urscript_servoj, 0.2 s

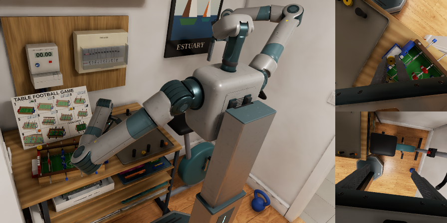R joints -15 130 22 117 127 -75 35, 462 -387 1376, 0 0 -100, 0 -100 0, 128. L joints 14 50 -27 118 52 -101 80, 451 367 947, 1 0 -100, -66 75 -1, 23. Torso joints 917. Base. Camera -569 806 1903, 65 -54 -53, -57 -81 14
servoj([-0.2586, 2.2774, 0.3812, 2.0402, 2.2107, -1.3146, 0.6152]) # right
rq_move(0) # right
servoj([0.2507, 0.8723, -0.4683, 2.0604, 0.9038, -1.7542, 1.4024]) # left
rq_move(209) # left
set_torso([0.917])
set_base([0.000, 0.000, 0.0000])

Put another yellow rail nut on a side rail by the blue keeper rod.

servoj([-0.2582, 2.2787, 0.3819, 2.0382, 2.2116, -1.3165, 0.6142]) # right
servoj([0.0488, 0.9382, -0.2803, 2.1530, 0.9288, -1.7413, 1.8520]) # left
rq_move(254) # left
set_torso([0.916])
